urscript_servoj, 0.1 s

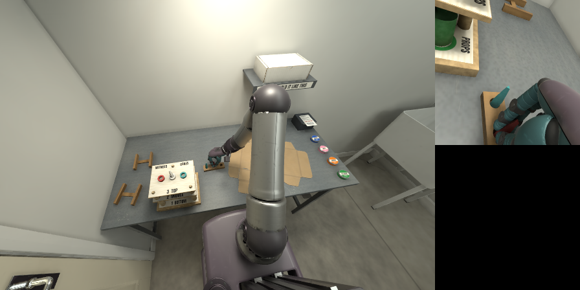R joints 12 48 6 108 65 36 -124, 474 78 36, -14 7 -99, 48 88 0, 0, tips 15 40 125, 24 53 126, 6 55 125, -10 40 66, -22 39 59. Torso joints 726. Base. Camera 18 140 786, 62 -11 -78, -17 -98 0
servoj([0.2020, 0.8309, 0.1111, 1.8901, 1.1370, 0.6349, -2.1629])
rq_move(255)
set_thumb([0.015, 0.040, 0.125])
set_index([0.024, 0.053, 0.126])
set_middle([0.006, 0.055, 0.125])
set_ring([-0.010, 0.040, 0.066])
set_little([-0.022, 0.039, 0.059])
set_torso([0.726])
set_base([0.000, 0.000, 0.0000])

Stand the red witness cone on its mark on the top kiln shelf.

servoj([0.1999, 0.8279, 0.1094, 1.8911, 1.1368, 0.6366, -2.1605])
rq_move(254)
set_thumb([0.016, 0.053, 0.120])
set_index([0.022, 0.045, 0.123])
set_middle([0.005, 0.049, 0.123])
set_ring([-0.010, 0.040, 0.063])
set_little([-0.021, 0.039, 0.057])
